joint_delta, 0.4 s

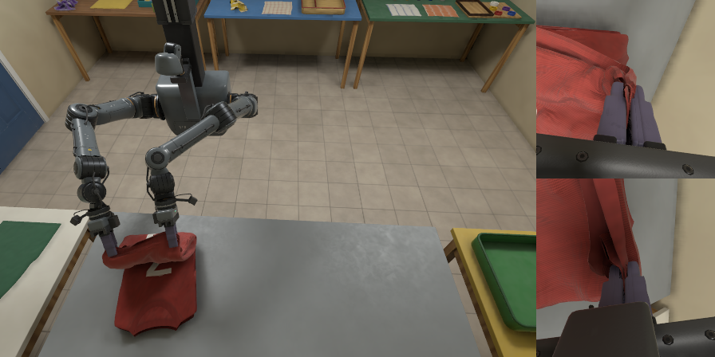R joints 121 24 -122 65 -44 15 41, 768 -174 1025, 63 24 -74, 74 12 66, 6. L joints 122 -9 -126 51 -64 10 72, 738 24 1027, 65 13 -74, 74 12 67, 8. Torso joints 235. Base. Camera 1224 348 1937, -65 0 -76, 0 100 0

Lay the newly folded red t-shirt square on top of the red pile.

R448457493416534497483498 L441495499429538473458497
